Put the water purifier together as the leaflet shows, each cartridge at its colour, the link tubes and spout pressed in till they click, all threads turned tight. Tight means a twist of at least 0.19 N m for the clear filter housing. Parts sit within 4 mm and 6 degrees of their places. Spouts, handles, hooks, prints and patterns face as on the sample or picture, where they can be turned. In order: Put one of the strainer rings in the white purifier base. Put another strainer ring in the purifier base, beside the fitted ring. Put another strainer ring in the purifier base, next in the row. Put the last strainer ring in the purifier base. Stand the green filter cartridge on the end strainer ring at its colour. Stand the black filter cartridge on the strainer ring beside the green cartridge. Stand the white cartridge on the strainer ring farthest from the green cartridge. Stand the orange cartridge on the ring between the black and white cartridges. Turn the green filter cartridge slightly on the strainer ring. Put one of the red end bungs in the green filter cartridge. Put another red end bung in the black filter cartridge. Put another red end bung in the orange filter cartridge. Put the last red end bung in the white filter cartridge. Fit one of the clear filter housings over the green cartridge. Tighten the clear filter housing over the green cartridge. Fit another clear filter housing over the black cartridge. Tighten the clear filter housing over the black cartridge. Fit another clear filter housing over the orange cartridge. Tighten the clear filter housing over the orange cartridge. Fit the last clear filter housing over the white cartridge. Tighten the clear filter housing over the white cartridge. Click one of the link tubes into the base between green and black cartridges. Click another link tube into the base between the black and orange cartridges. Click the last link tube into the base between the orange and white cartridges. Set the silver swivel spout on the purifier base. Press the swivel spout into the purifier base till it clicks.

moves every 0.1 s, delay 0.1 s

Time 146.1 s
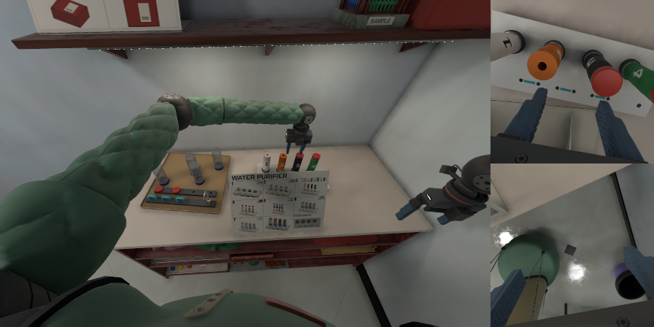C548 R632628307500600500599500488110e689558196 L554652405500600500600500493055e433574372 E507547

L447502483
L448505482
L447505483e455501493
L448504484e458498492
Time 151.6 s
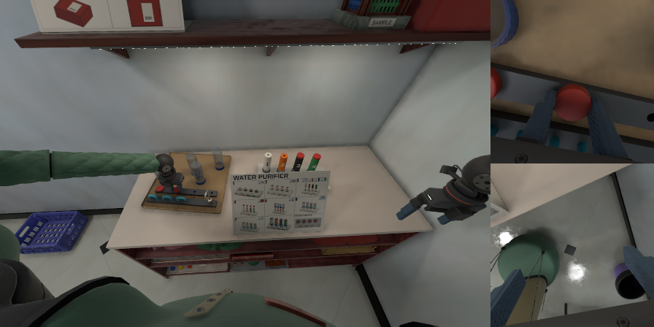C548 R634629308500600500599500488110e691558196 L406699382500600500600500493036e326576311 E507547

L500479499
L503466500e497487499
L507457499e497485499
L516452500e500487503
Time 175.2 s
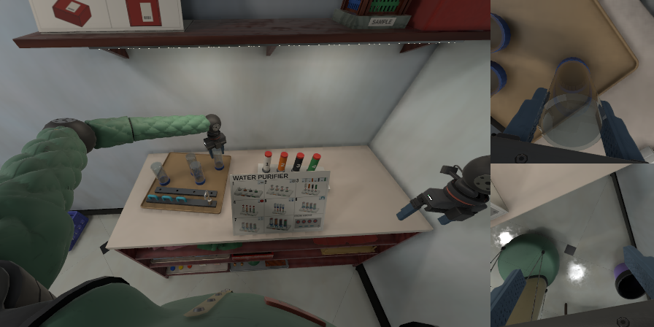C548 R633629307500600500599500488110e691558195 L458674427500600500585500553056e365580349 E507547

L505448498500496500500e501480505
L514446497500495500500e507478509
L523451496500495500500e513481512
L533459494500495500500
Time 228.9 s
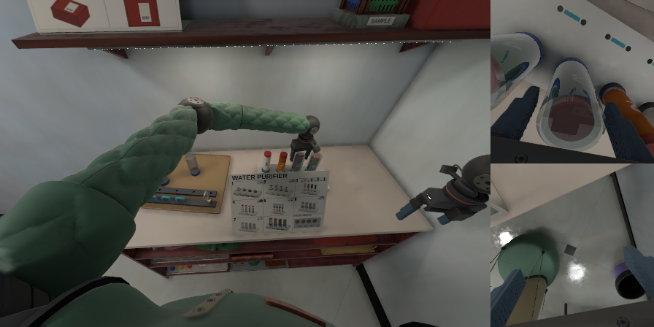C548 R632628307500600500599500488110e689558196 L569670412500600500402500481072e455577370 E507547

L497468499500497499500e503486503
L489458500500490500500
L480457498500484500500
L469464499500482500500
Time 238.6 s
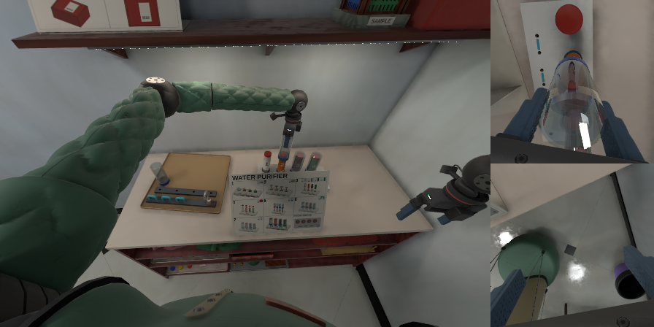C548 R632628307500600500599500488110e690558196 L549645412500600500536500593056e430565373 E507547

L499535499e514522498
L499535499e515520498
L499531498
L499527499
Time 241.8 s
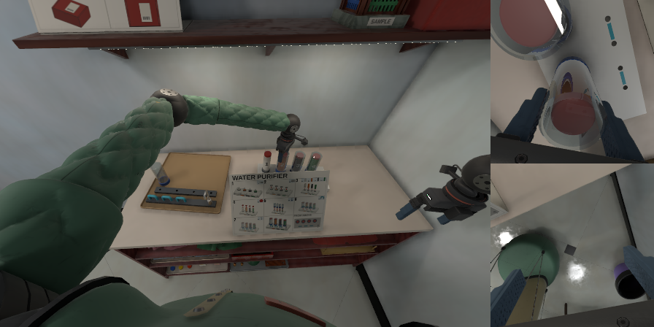C548 R632629308500600500599500488110e690558196 L549669414500600500424500435056e435572372 E507547

L500501499500545500500
L499501499500533500500
L499501499500519500500
hold
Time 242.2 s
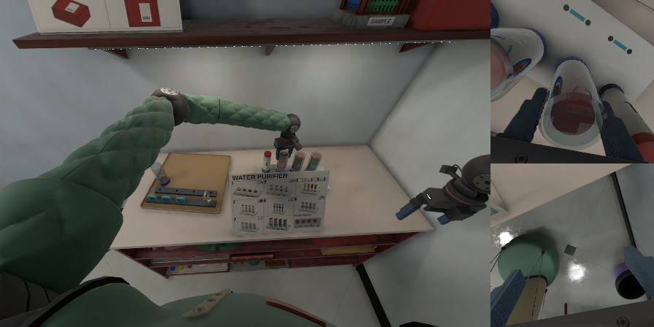C548 R632628308500600500599500488110e690558196 L549669414500600500402500479056e436571373 E507547

L499501499500502500500
hold
hold
L499498499
hold
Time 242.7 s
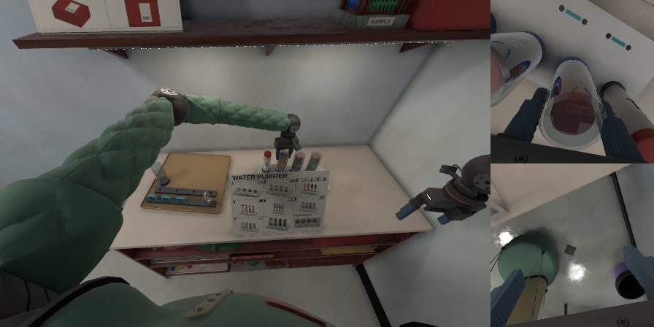C548 R632628308500600500599500488110e690558196 L549669414500600500402500481056e436571373 E507547

hold
hold
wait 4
L499498499500500500513
hold
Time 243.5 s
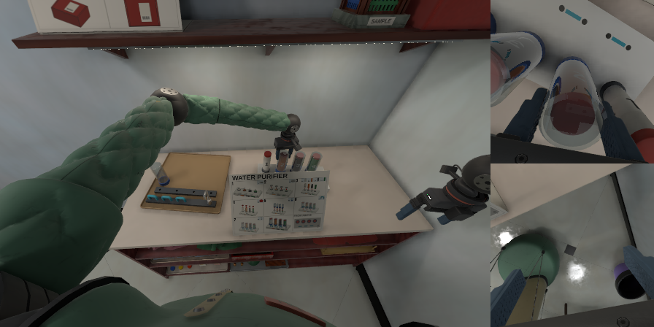C548 R632628307500600500599500488110e690558196 L549669413500600500402500481056e436571372 E507547

hold
hold
hold
L498499498500492500500
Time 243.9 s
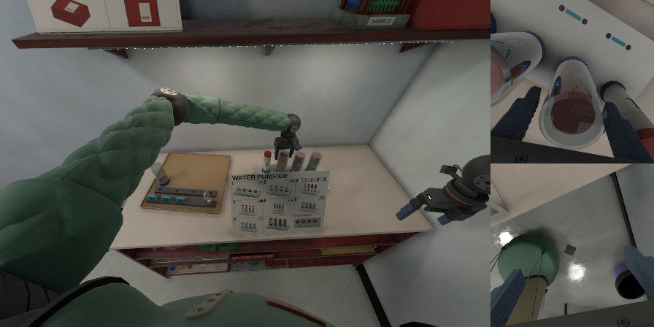C548 R632628307500600500599500488110e690558196 L549668413500600500402500481069e436571372 E507547

L498501498500480500500
L498501499500466500500e508507499
L498500499500454500500
L498498499500448500500e506505499
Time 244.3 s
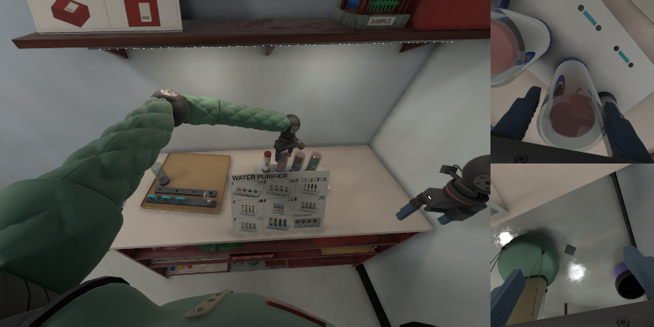C548 R632628307500600500599500488110e690558196 L549669413500600500421500439069e435572372 E507547

L498499498500444500500
L499498498500445500500e507507499
L499499497500444500500
L499498499501445500500e507506499
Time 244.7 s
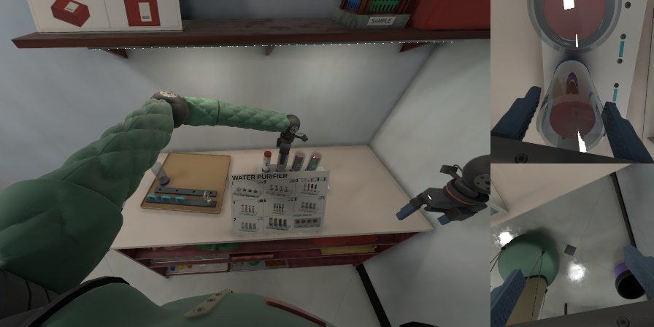C548 R632628307500600500599500488110e690558196 L548669413500600500491500400069e435573372 E507547

L499498499500444500500
L499498498500444500500e508507499
L499499498500444500500
L499499498500445500500e508507499
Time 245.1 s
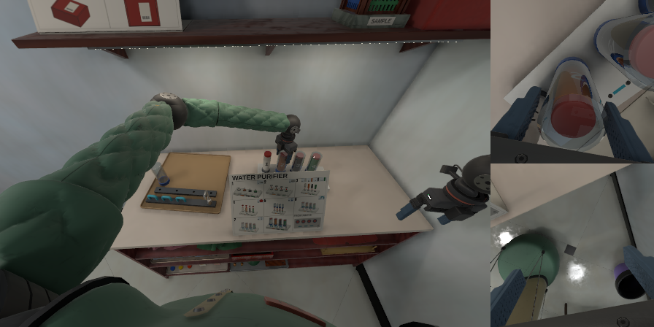C548 R632628307500600500599500488110e690558196 L549669412500600500568500426069e434575372 E507547

L499499498500445500500
L500498499500445500500e508506499
L499499499500444500500
L500497499501446500500
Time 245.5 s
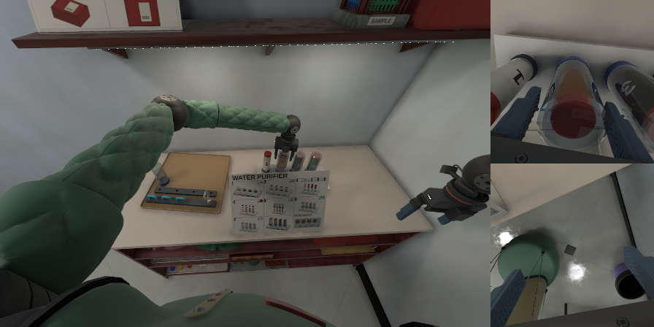C548 R632628307500600500599500488110e690558196 L549669412500600500600500500069e434576371 E507547

L500498499501446500500e507508498
L500498499500444500500
L499499500500444499500e508508499
L499500499500452500500
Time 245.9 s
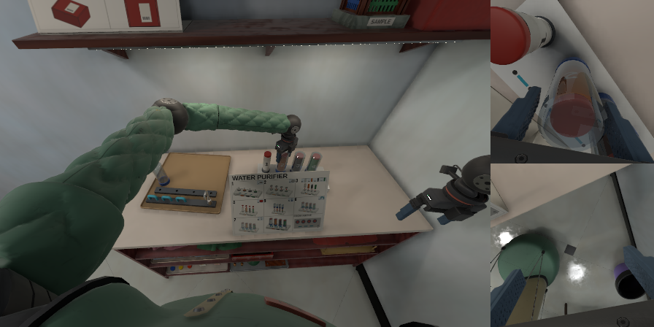C548 R632629307500600500599500488110e690558196 L549669412500600500568500573069e434578371 E507547

L499498500500461500500
L499498499500476500500
L499498499501490500500
hold
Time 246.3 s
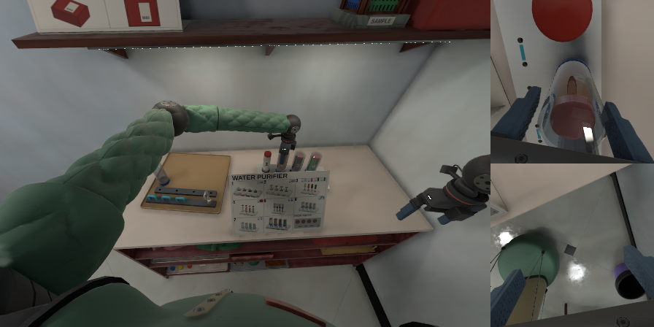C548 R632628307500600500599500488110e690558196 L549669412500600500535500594069e434580371 E507547

L499498499
L499498499500500500473
hold
hold
hold
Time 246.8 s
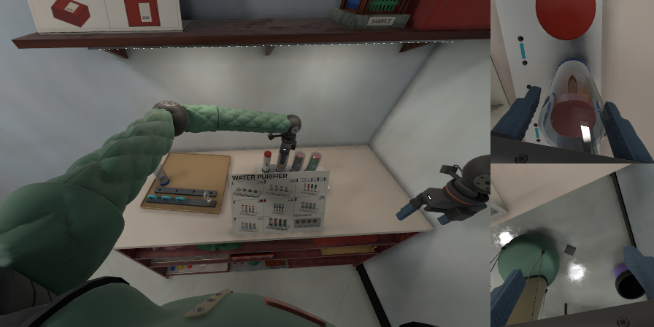C548 R632628307500600500599500488110e690558196 L549669413500600500535500594058e434580371 E507547

hold
L498499498500508500500e508500500
L498499498500520500500
L498499498500535500500
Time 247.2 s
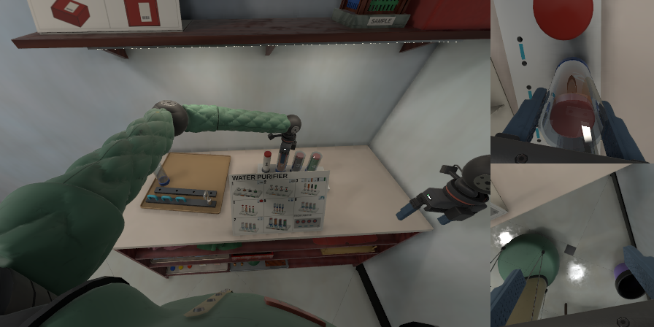C548 R632628307500600500599500488110e690558195 L549669412500600500542500591057e434579371 E507547

L498499498500547500500e508499500
L498499498500554500500
L498499498500556500500e507498500
L498499499500554500500
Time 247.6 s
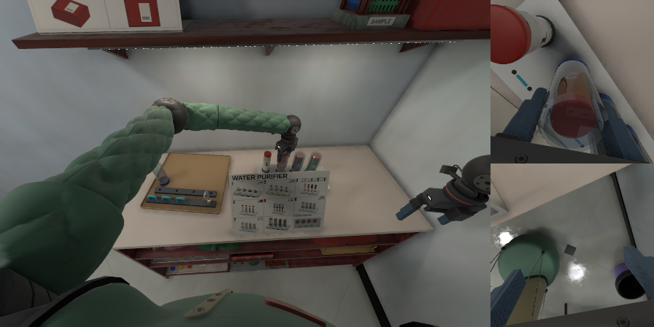C548 R632629307500600500599500488110e690558196 L549669412500600500591500541057e434577371 E507547

L498499499499555500500e508498500
L498499499499555500500
L498499499500556500500e508500500
L498499499500555500500
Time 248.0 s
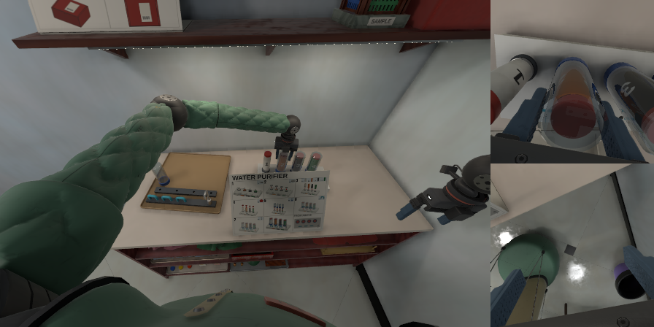C548 R632628307500600500599500488110e690558196 L549669412500600500592500461057e434575372 E507547

L498499499500554500500e511499501
L498499500500554500500
L498499500500555500500
L499499500500555500500e510501500
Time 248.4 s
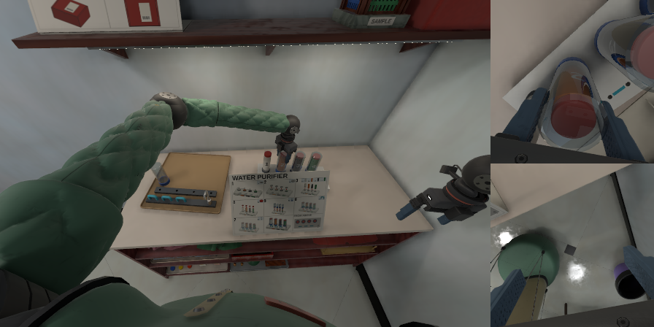C548 R632628307500600500599500488110e690558196 L548669413500600500535500406057e434574372 E507547

L499499500500556500500
L499499499500555500500e510501500
L499499499500554500500
L500499499500555500500e511501500
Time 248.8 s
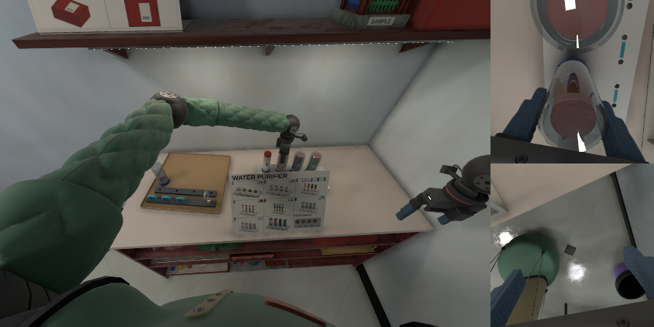C548 R632628307500600500599500488110e690558196 L548670413500600500454500411057e435572372 E507547

L500499499500555500500
L500499499500549500500
L499499499500539500500e511502500
L499499498500525500500
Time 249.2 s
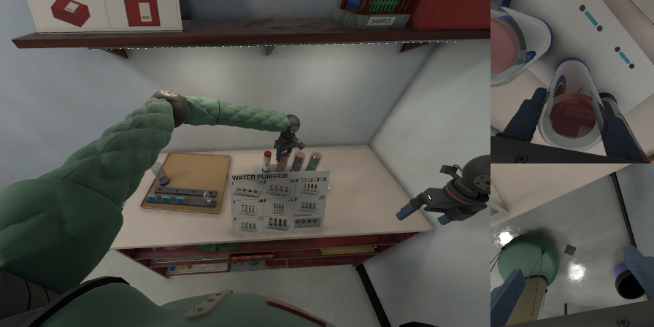C548 R632628307500600500599500488110e690558196 L549670413500600500406500466057e436571372 E507547

L499499498500511500500
hold
hold
L499499498500500500512
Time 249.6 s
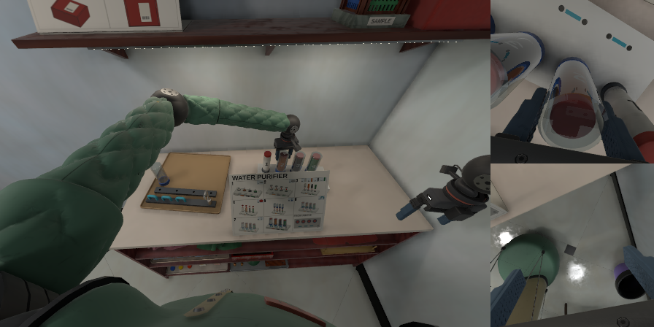C548 R632628307500600500599500488110e690558196 L549670413500600500402500482057e436571372 E507547

hold
hold
hold
L499498499500496500500
L499498499500485500500
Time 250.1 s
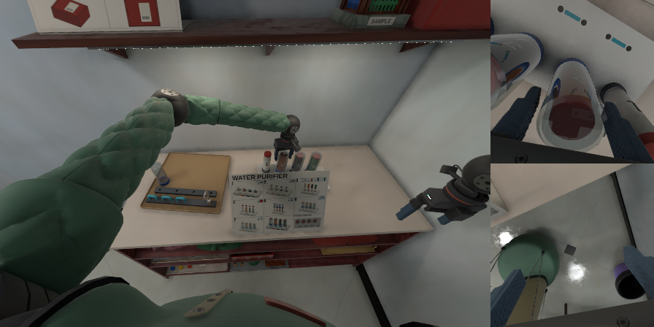C548 R632628307500600500599500488110e690558196 L549670413500600500402500481069e436571372 E507547

L498498499501473500500
L498498499501460500500e506506499
L498498499500449500500e507506499
L498498499500445500500
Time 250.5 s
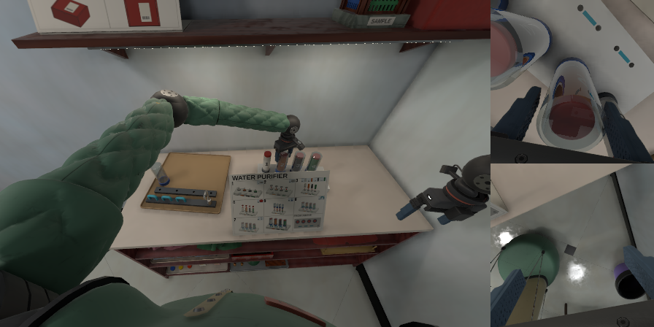C548 R632628307500600500599500488110e690558196 L549670413500600500421500438069e435572372 E507547

L498499499500445500500e507506499
L499499498500446500500
L499498498500446500500e507506499
L499498498500445500500
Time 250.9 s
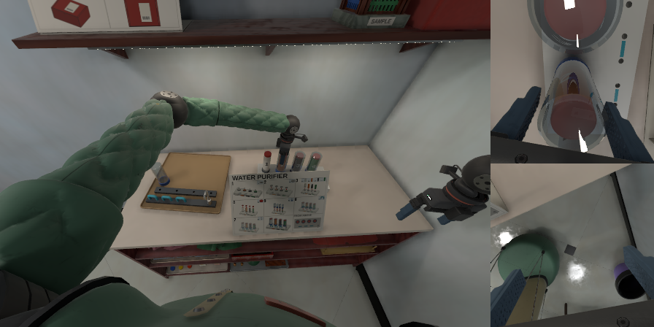C548 R632629307500600500599500488110e690558196 L548670413500600500492500400069e435573372 E507547

L499498498500445500500e507506499
L499499498500444500500
L499498498500444500500e508507499
L499499499500445500500
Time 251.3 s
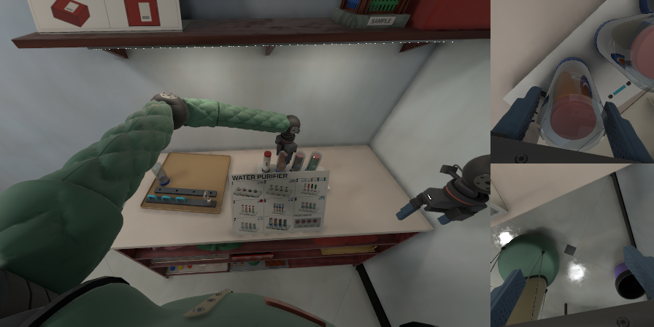C548 R632628307500600500599500488110e690558196 L549670412500600500567500426069e434575372 E507547

L500499499500444500500e507509498
L500499499500446500500
L500497499501445500500e508506499
L499498499501446500500
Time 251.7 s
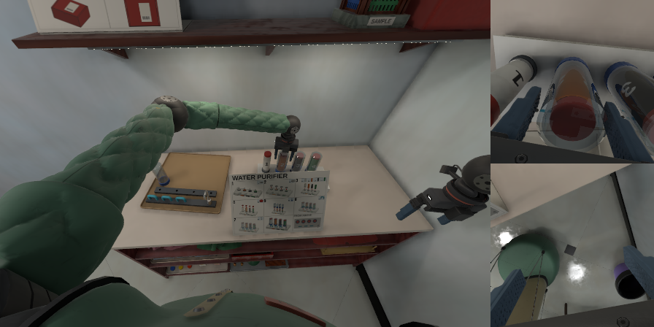C548 R632628307500600500599500488110e690558196 L549670412500600500600500500069e434577371 E507547

L500498499500445499500e507507499
L500499499500445499500
L499498500500447500500e507509498
L499499500500457500500
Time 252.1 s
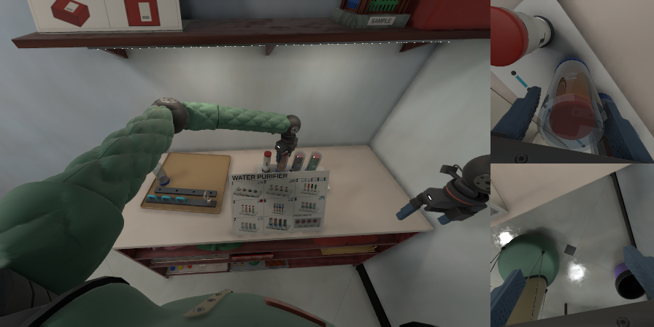C548 R632628307500600500599500488110e690558196 L549670412500600500568500573069e434579371 E507547

L499499500500468500500e508505499
L499499499500483500500
L499497499
hold
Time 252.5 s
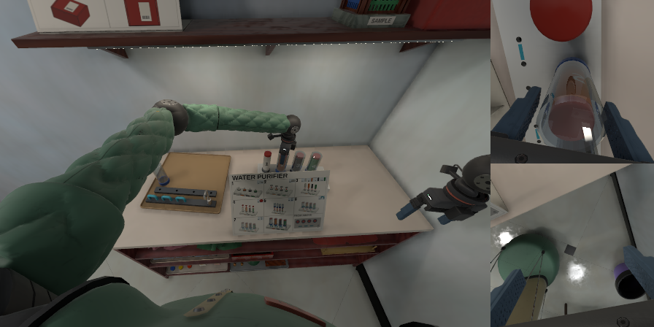C548 R632628307500600500599500488110e690558196 L549669413500600500535500594069e434579371 E507547

L499498499500500500500
L499499499500500500473
hold
hold
hold
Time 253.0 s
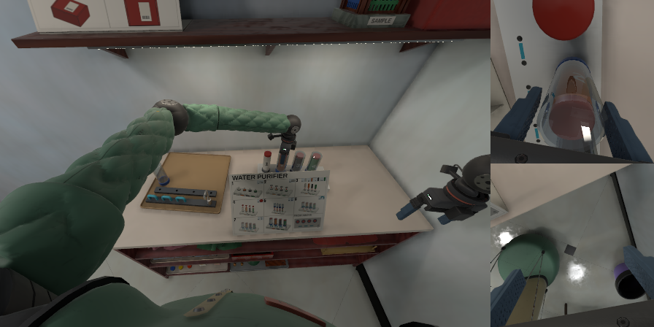C548 R632628307500600500599500488110e690558196 L549670413500600500535500594057e434579371 E507547

L499498499500503500500
L499498499500513500500
L498498499500525500500
L498498499500539500500e508499500
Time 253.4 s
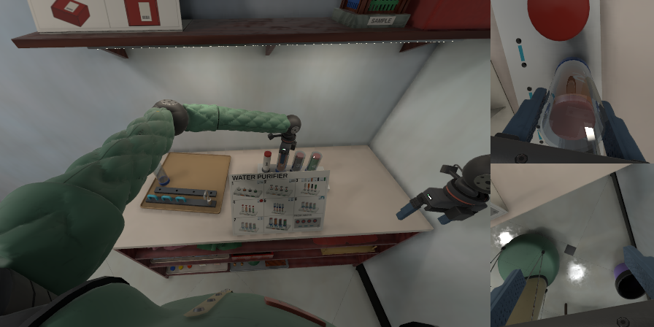C548 R632628307500600500599500488110e690558196 L549670413500600500547500588057e434579371 E507547

L498498499500548500500
L498499499500552500500e509498500
L498499499500553500500
L498499499500552500500e508499500
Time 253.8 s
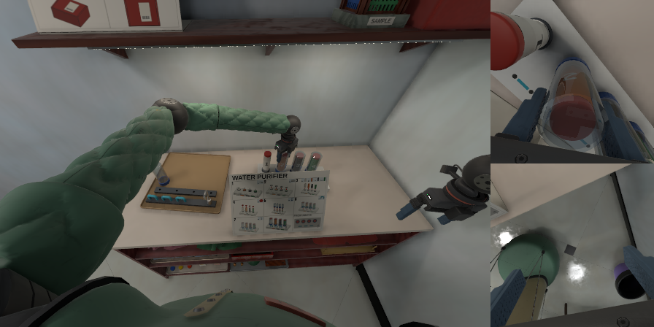C548 R632629307500600500599500488110e690558196 L549670412500600500593500535057e434577371 E507547

L498499499500552500500
L498499500500552500500e508499500
L499499500500551500500
L499499500500553500500e509499500
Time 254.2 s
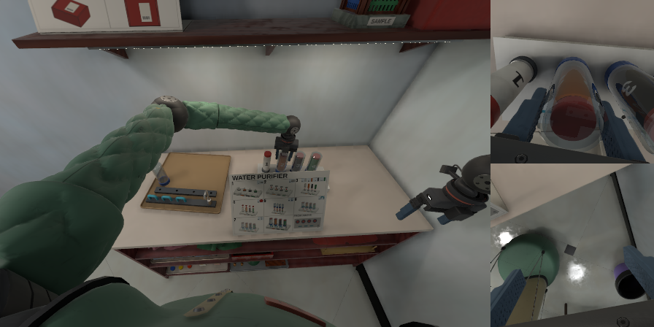C548 R632628307500600500599500488110e690558196 L549670412500600500592500460057e435576372 E507547

L499499500500553500500
L499499500500553500500e509500500
L499500500500552500500
L499500500500553500500e509501500
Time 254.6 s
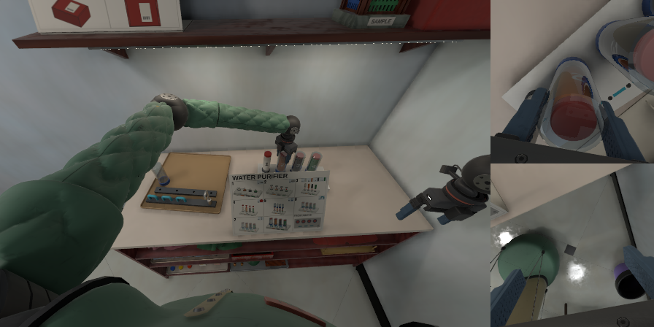C548 R632628307500600500599500488110e690558196 L548670413500600500536500407057e435574372 E507547

L499500500500553500500
L500500500500553500500e511502500
L500500499500553500500
L500500499500552500500e511502500
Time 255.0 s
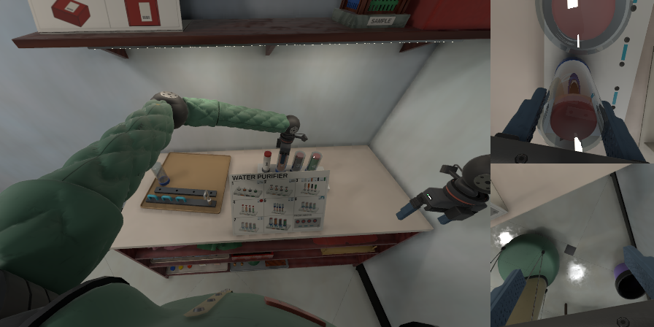C548 R632628308500600500599500488110e690558196 L548670413500600500460500409057e435573372 E507547

L500500499500551500500
L500500499500544500500
L500500499500536500500e511503500
L500500499500529500500
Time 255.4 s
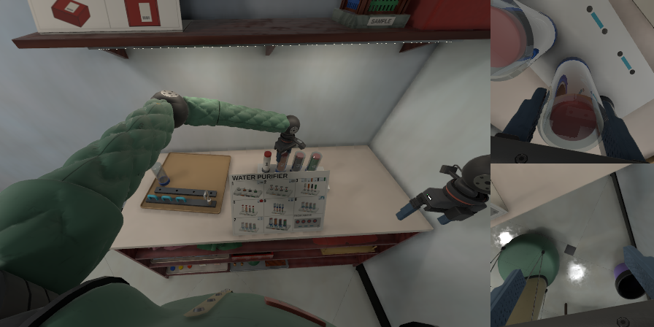C548 R632628307500600500599500488110e690558196 L549670413500600500410500456057e436572372 E507547

L499500499500522500500
L499500498500512500500
L499500498500505500500
hold
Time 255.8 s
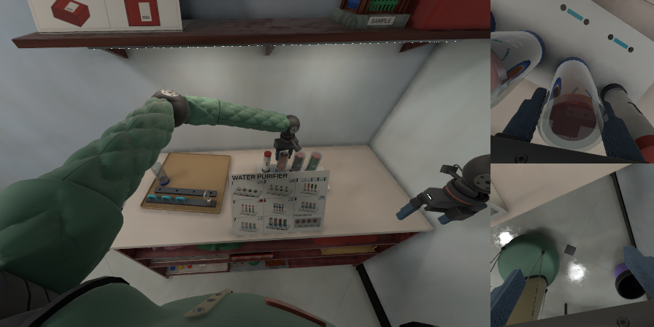C548 R632628307500600500599500488110e690558196 L549670414500600500402500480057e436572372 E507547

hold
L499499498500500500515
hold
hold
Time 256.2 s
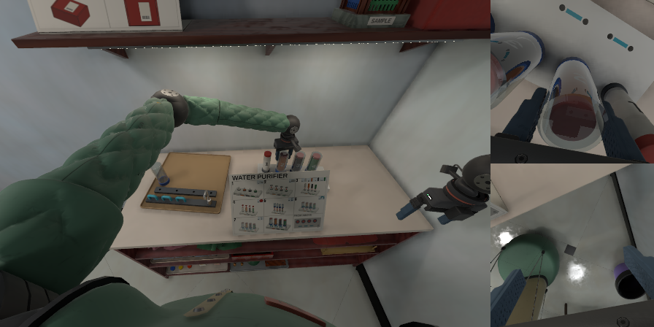C548 R632628307500600500599500488110e690558196 L549670413500600500402500480071e436572372 E507547

L499498499
hold
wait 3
L499483499
L497467499500497500500e502485502
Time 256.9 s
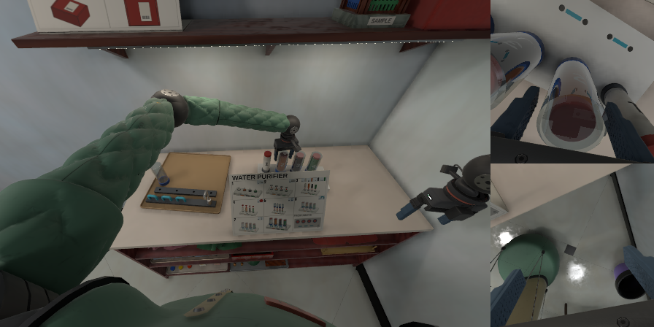C548 R632628307500600500599500488110e690558196 L549670413500600500402500481072e435571372 E507547

L488456498500491500500e493477503
L476455497500485500500e482477502
L465463496500483500500e472482500
L459473496500482500500e468488498
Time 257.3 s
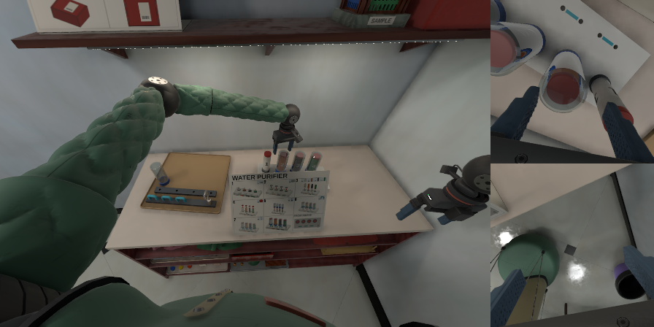C548 R632629307500600500599500488110e689558196 L542652413500600501406500465072e423559373 E507547

L458485496499482500500e467494496
L457488496499481500500e468495495
L456493495500481500500e468497494
L451495495500480500500e462498491
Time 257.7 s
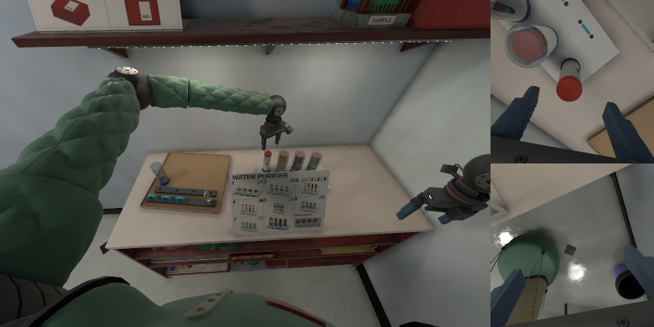C548 R632629307500600500599500488110e690558196 L525646411500600500419500441072e406555370 E507547

Re501500507 L447499494499481500500e460500490
L444499495500482500500
L442503494500483501500
L442502494500483500500e459503483
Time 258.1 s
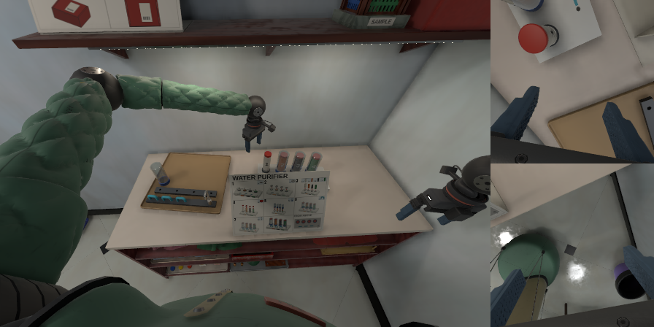C548 R632628307500600500599500488110e690558195 L502646409500600501439501421072e386554363 E507547

L443503494499483500500e461501482
L443503494499483500500e461502480
L443503494500483500500e461503478
L444502494500483500500e463503477
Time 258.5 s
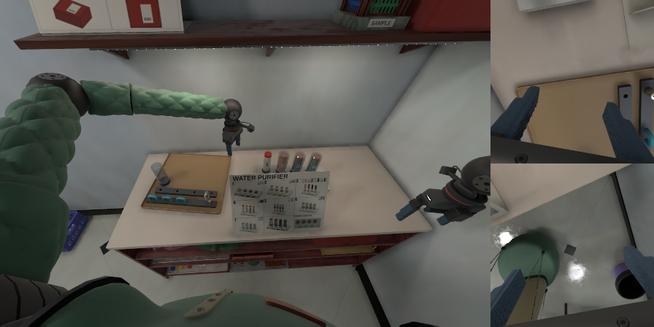C548 R633629307500600500599500488110e690559195 L478648407500600500461500408072e366554353 E507547

L445502494500484500500e466500477
L443503494500483500500
L443503495500483500500
L443502495500483501500
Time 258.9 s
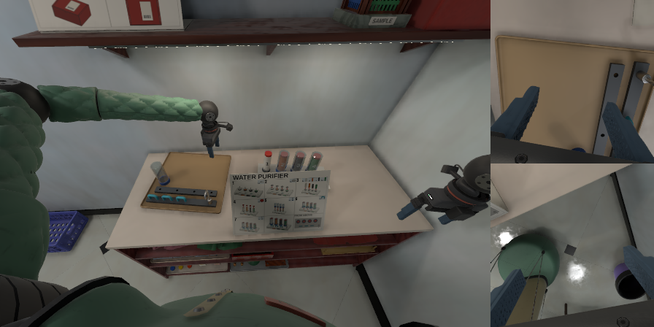C548 R633628308500600500599500488110e691558195 L455649405501600500485500401072e349554341 E507547

L443503494500483501500e470500472
L444503494500484500500e472498472
Re502496508 L442503495500483500500
L445503494499484500500
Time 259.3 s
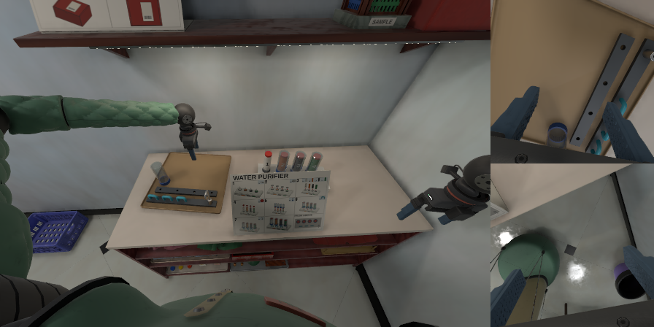C548 R633628308500600500599500488110e691558196 L431650403500600500510500401072e335553327 E507547

L443501495500483500500
L443504494500483500500
L444503495500483500500
L445504494500483500500
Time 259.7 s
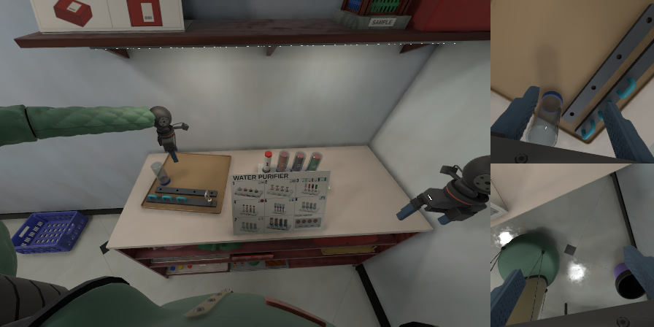C548 R634629308500600500599500488110e691558196 L407653401500600500535500406072e324555312 E507547

L448507494500482500500
L454511495500482500500e490500483
L468517497500485501500e497502494
L480520498500489501500
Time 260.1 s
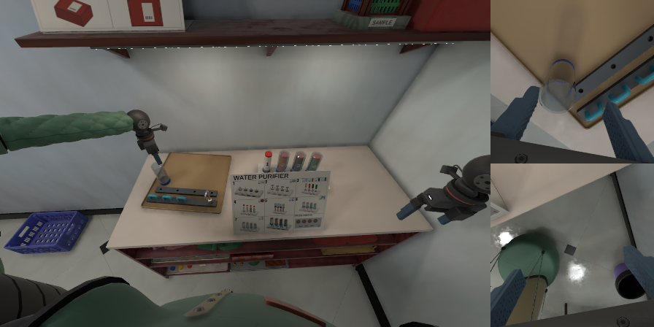C548 R634628308500600500599500488110e692558197 L386657400501600500559500419072e319556302 E507547

L490515498500494500500
hold
hold
hold
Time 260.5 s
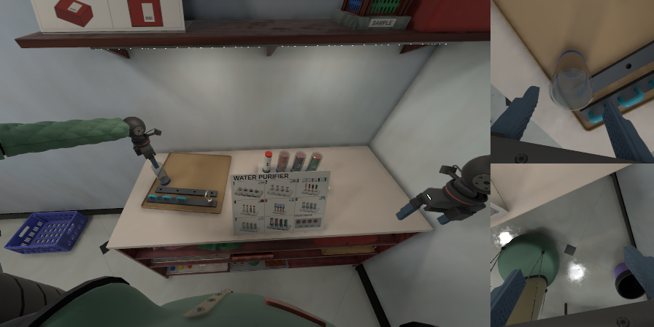C548 R634629308500600500599500488110e692558196 L382663399500600500565500424072e319557301 E507547

hold
hold
L501499500
hold
